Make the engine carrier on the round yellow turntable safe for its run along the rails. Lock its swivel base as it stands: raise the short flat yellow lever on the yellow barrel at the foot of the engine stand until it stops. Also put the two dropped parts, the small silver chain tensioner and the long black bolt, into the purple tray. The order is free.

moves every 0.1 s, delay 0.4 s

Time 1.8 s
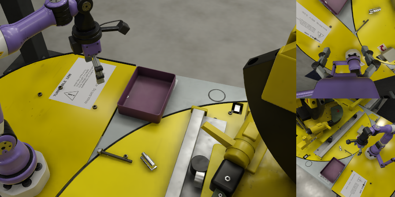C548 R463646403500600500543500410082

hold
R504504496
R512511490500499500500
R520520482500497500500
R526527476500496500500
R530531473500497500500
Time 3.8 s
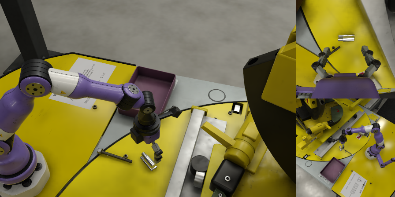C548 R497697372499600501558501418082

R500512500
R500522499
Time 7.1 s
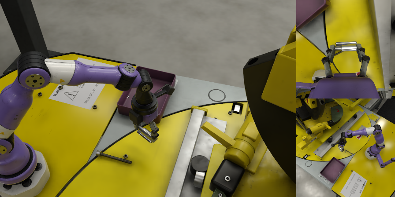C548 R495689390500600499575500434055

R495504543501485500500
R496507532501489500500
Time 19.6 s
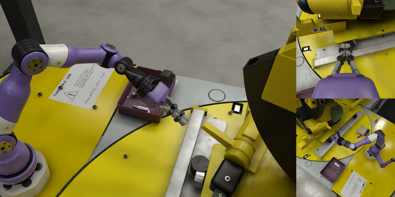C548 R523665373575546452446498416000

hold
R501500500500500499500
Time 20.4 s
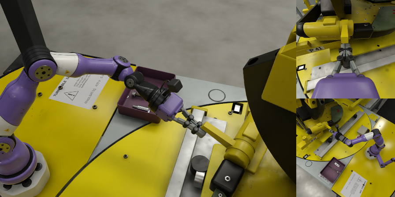C548 R530661363578533447443500418000

R510476493
R513476491
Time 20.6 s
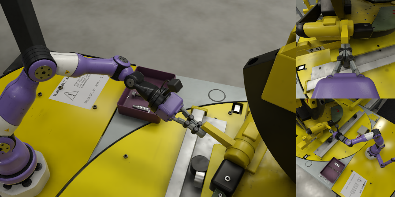C548 R531659363578533447443500418000

R514480490
R515483490
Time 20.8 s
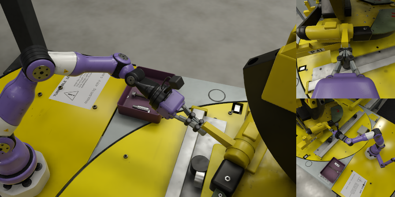C548 R531657363577534447443499417000

R514487491
R512490492
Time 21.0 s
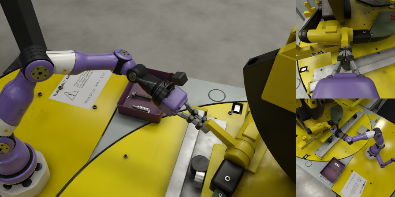C548 R533652361578534447443500418000

R509493494
R507495495
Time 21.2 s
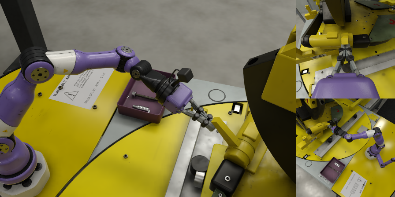C548 R536648359578534447443500418000

R506497496
R505498497
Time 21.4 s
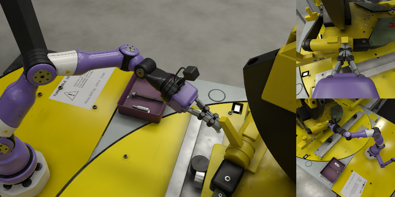C548 R538646358578534447443500418000

R503499498
R502499499
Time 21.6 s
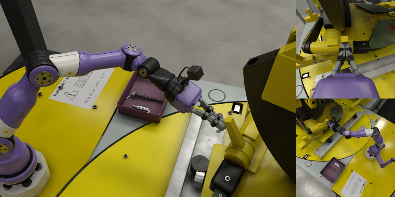C548 R540645357578533447443500418000

hold
R502499499
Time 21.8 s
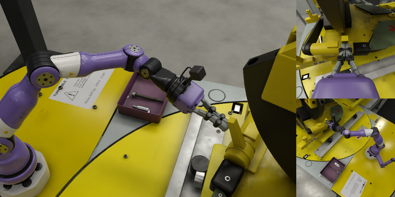C548 R541644356578533447443500418000

hold
hold
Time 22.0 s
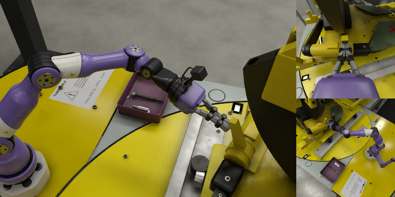C548 R541644356578533447443500418000

R492499505500500500540
R482499513500500500540
R472500520499500500540
R466500523500500500540
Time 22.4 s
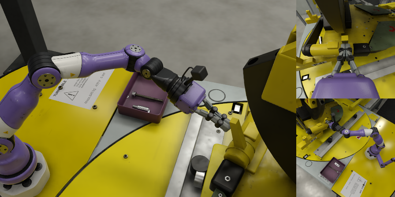C548 R541644356578533447443500418000

R470501520500500500540
R479501514500500500540
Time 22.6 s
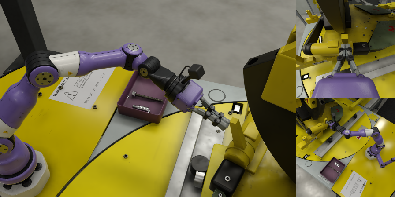C548 R537644358578533447443500418000

R489501507500500500540
R496501502500501501540
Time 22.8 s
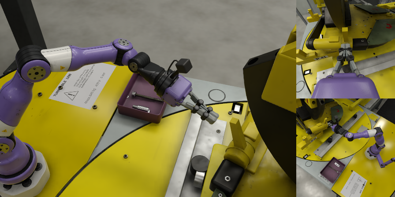C548 R530643363578533447444500417002

R500500500500501501540
R500500500500500500537
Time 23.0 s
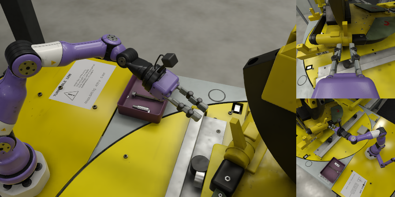C548 R525643367578532447444500417040

hold
hold
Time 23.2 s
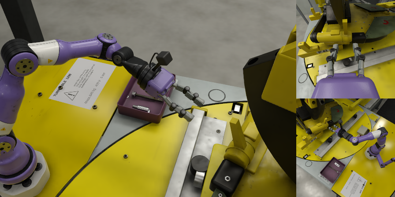C548 R524644367578532447444500417045

hold
hold
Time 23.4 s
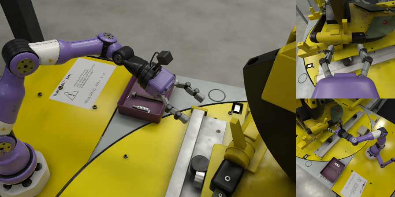C548 R524644367578532446443500417081

hold
hold
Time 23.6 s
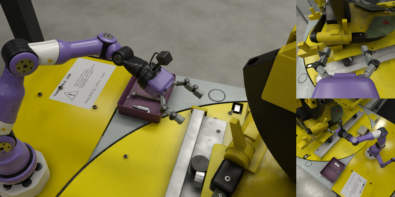C548 R524644367578532447444500417080

hold
hold
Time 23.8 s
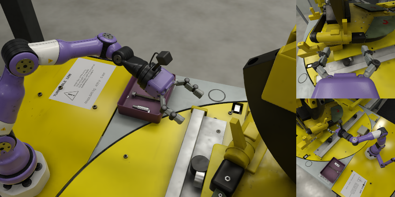C548 R524644367578532447444500417082

hold
hold
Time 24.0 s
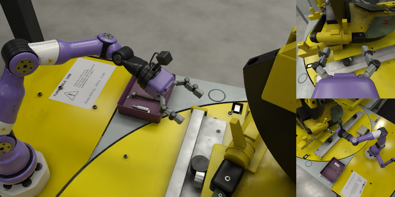C548 R524644367578532447444500417082

hold
hold
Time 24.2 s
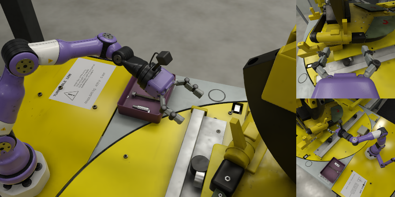C548 R524644367578532447444500417082

hold
hold
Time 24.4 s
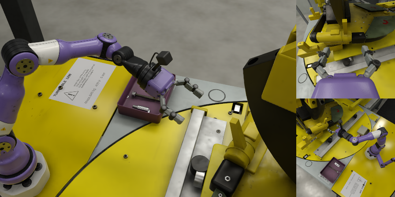C548 R524644367578532447444500417082

hold
hold
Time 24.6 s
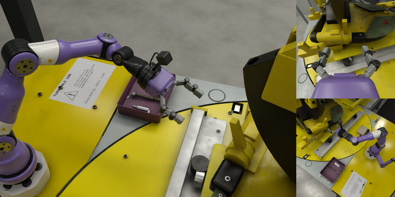C548 R524644367578532447444500417082

hold
hold
